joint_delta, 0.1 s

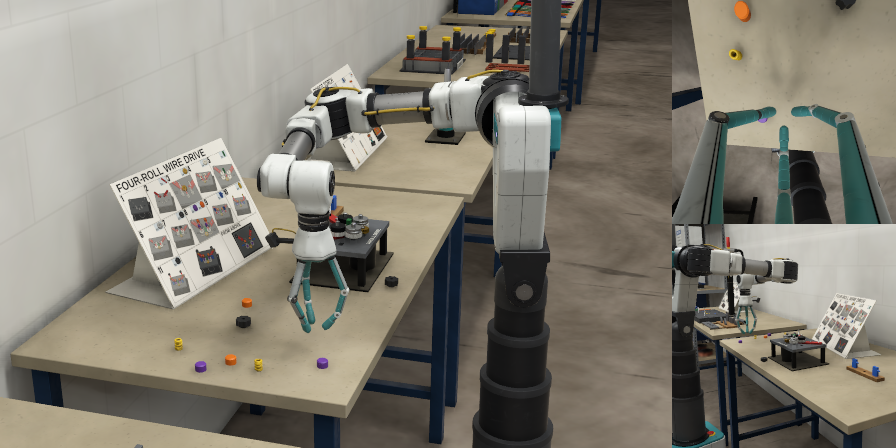R joints 84 19 -96 103 -99 85 31, 401 53 69, 0 -1 -100, -58 -81 1, 27, tips 0 -21 200, 17 10 200, -17 10 199. Torso joints 366. Base. Camera 187 1787 927, 9 -93 -35, -100 -10 -1

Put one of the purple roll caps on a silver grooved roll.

R481448488473482484454501t500500500i501500500m499500500 B500500500
